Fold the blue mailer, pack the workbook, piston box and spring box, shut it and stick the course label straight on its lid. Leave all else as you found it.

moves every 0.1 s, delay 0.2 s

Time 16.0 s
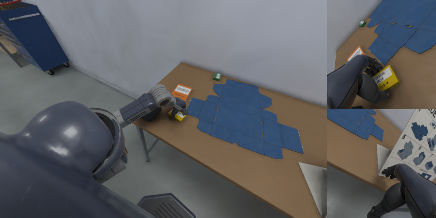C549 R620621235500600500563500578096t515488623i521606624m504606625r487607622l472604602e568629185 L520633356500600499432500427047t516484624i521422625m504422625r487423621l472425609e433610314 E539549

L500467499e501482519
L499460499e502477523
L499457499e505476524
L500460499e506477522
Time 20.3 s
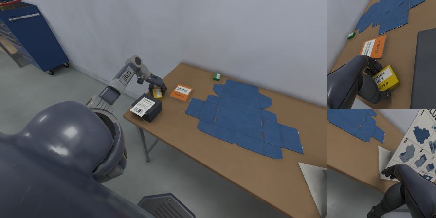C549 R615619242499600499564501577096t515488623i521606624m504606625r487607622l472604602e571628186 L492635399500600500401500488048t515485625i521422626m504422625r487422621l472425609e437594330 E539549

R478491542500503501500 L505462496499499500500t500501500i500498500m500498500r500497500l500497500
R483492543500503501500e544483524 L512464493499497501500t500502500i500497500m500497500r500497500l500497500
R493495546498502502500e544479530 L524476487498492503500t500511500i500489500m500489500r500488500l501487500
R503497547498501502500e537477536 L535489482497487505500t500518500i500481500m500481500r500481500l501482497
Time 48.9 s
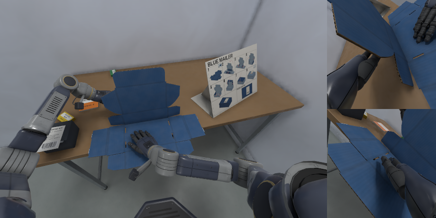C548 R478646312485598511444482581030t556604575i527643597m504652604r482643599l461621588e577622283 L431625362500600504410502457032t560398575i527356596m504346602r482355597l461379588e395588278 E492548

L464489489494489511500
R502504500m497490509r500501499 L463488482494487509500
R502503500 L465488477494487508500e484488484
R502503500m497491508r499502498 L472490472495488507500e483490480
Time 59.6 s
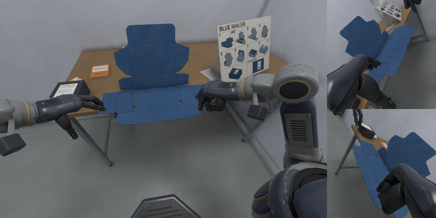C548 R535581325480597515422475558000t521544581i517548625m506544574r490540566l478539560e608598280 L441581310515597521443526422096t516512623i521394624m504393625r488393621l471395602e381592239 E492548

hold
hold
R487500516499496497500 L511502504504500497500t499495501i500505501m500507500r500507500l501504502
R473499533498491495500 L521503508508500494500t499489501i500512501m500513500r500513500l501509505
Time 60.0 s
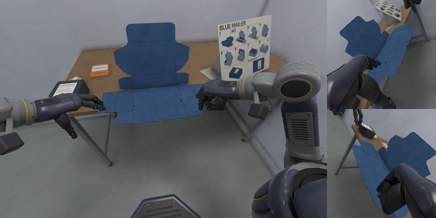C548 R535581325480597515423475558000t521544581i517548625m506544574r490540566l478539560e608599280 L441581310515597521443526422096t516512623i521394624m504393625r488393621l471395602e381592239 E492548

R467499539497489494500 L523504510509500493500t500489501i500514501m500513501r500513500
R467499539498489494500 L524504509509500493500t500487500i500511500m500513500r500513500l500506503
R467498537498490494500e476472539 L524503508509500493500t500488500i500511500m500512500r500512500l500508503
R467498537498490494500e473471536 L524503508510500493500t500498500i500501500m500501500r500506500l500508503
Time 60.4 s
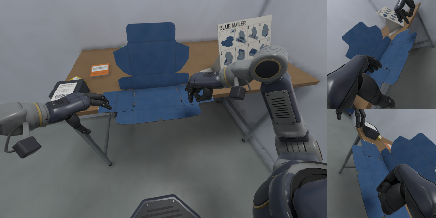C548 R524581339486599509414483548000t521544581i517548625m506544574r490540566l478539560e600588299 L450583314523592531445539426079t515501624i521408626m504406625r488406621l472403606e387602240 E492548

R467498538498489494500 L524504508510500493500t500493500i500504500m500502500r500504500l500509502
R467498538498489495500 L523504509509500493500t500499500i500499500r500502500e522523498
R468498538498490495500 L523503509509500493500t500493500i500504500m500504500
R470499535499491495500 L523503508509500494500t500498500i500502500
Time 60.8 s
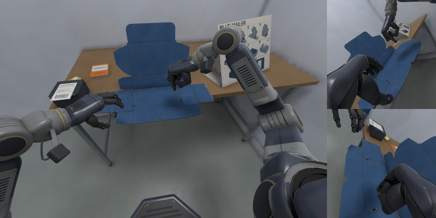C548 R508580358495600502405495532000t521544581i517548625m506544574r490540566l478539560e586575314 L462584320533583545451556433063t515491624i521414626m504413625r488416621l472415610e396612240 E492548

R481499520500494497500 L514502504506500496500t500496500m500501500
R494499505 L504500500t500491500i500504500m500503500
Lt500498500i500501500m500501500
Lt500503500m500501500
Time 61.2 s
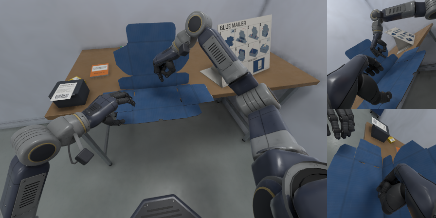C548 R500580367500600500403500523000t521544581i517548625m506544574r490540566l478539560e574569320 L469585322538576552455564438055t515487625i521417626m504416625r488416621l472415609e404619239 E492548

L500500500e496497501
L500500500e485488498
Lt500501500e474478495
Le471472494
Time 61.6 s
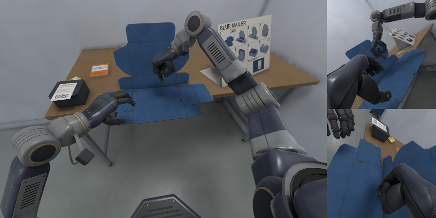C548 R500580367500600500403500523000t521544581i517548625m506544574r490540566l478539560e574569320 L469585323538577552455564438057t515489625i521417626m504417625r488416621l472415609e400617239 E492548

Le472470494
Le473468495
Le475466496
Le478464497
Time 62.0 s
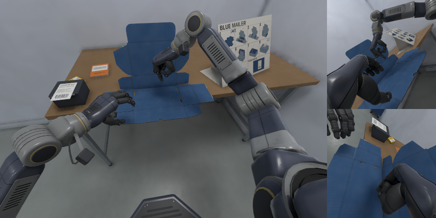C548 R500580367500600500403500523000t521544581i517548625m506544574r490540566l478539560e574569320 L469585323538577552455564438057t515489624i521417626m504417625r488416621l472415609e388603236 E492548

Le481463497
Le483463498
Le486464500
Le490470501
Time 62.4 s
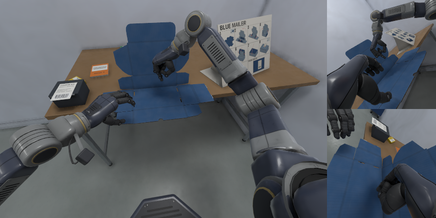C548 R500580367500600500403500523000t521544581i517548625m506544574r490540566l478539560e574569320 L469585323538577552455564438057t515489624i521417626m504417625r488416621l472415609e379587234 E492548

hold
hold
hold
Re507489499
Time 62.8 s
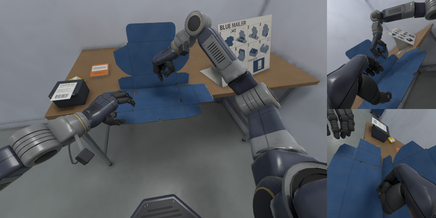C548 R500580367500600500403500523000t521544581i517548625m506544574r490540566l478539560e574569320 L469585323538577552455564438057t515489624i521417626m504417625r488416621l472415609e376579234 E492548

Re512477498
R501499500e514473497
Re514466495
R501499499500500500500e511470495
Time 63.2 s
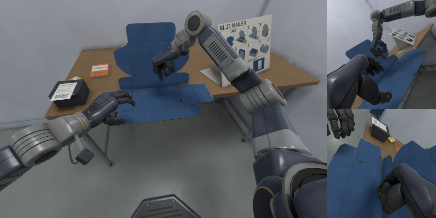C548 R500580367500600500403500523000t521544581i517548625m506544574r490540566l478539560e579561319 L469585323538577552455564438057t515489624i521417626m504417625r488416621l472415609e376579234 E492548

Re510466494
Re508470493
Re505473493
Re501478495
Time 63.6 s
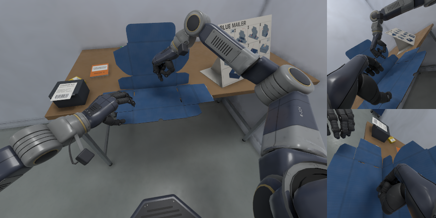C548 R500580367500600500403500523000t521544581i517548625m506544574r490540566l478539560e583549316 L469585323538577552455564438057t515489624i521417626m504417625r488416621l472415609e376580234 E492548

R501499500
hold
R501500499
hold
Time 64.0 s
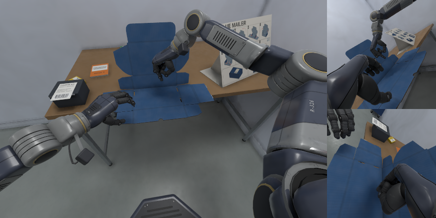C548 R500580368500600500403500523000t521544581i517548625m506544574r490540566l478539560e584543315 L469585323538576552455564438057t515489624i521417626m504417625r488416621l472415609e376579234 E492548

R500500499 L501501499
R499513503 L508513502500499500500
R497531509 L517528505500497500500
R497540513e492521508 L521536508500496500500
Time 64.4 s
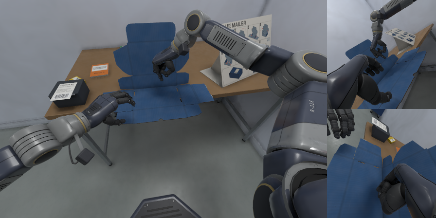C548 R500582369500600500403500523000t521544581i517548625m506544574r490540566l478539560e583544316 L470587323538576552455564438057t515489624i521417626m504417625r488416621l472415609e378584236 E492548

R496540512e493521506 L521537508500495500500
R498532507e494518505 L520533510500496501500
R499523503e496514503 L519527514500497501500
R500517501e499510501 L515518521
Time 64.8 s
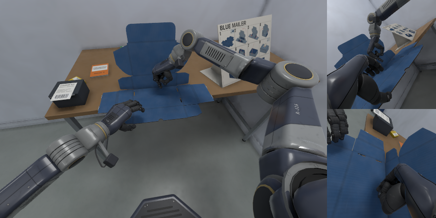C548 R498598373500600500403500523000t521544581i517548625m506544574r490540566l478539560e581554318 L478602327535576554459564435057t515489624i521417626m504417625r488416621l472415609e392609238 E492548

R500514500e500507500 L511508526
R500512499 L507502519
R501513499
R502514498
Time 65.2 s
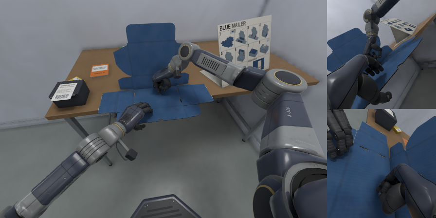C548 R497605374499600500403499523000t521544581i517546624m506544574r490540566l478539560e580557318 L484609337533577554460564434057t515489624i521417626m504417625r488416621l472415609e399614247 E492548

R503514498i499504501
Ri499505502
Ri499506502 L500500501
Ri499507503
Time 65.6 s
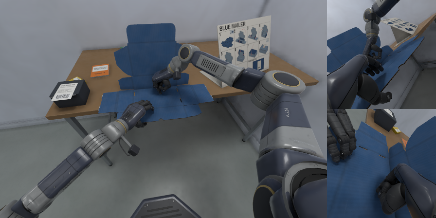C548 R497606375498600501403498523000t521544581i518544623m506544574r490540566l478539560e580557319 L484609338533577555460564434058t515490624i521417626m504417625r488416621l472415609e399614248 E492548

Lt499499500
Ri499508503 L500500501
L500500502
hold
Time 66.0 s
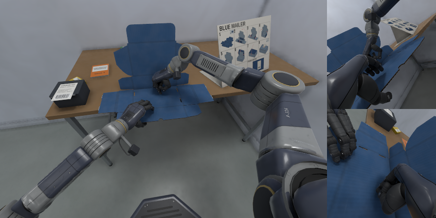C548 R497605375498600501403498523000t521544581i518544623m506544574r490540566l478539560e580557319 L484609338533577555460564434058t515490624i521417626m504417625r488416621l472415609e399614248 E492548

Ri498509503 Lt499498500
hold
Ri498510503
Ri498511503 L500494500
Ri498511503 L501480498
L501469500t498497500
